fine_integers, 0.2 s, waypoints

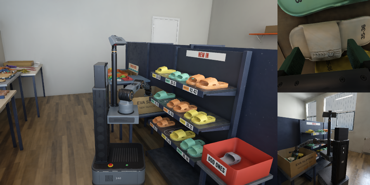R 342 633 635, 10 33 -94, 92 34 21, 92. Base. Camera 86 -1603 1375, 5 96 -27, 100 -5 3
34173,63337,63481,-16763,-24811,-5057,9173,0,0,0

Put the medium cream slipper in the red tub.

34335,63751,62307,-16765,-24796,-5099,9173,-1,0,-1
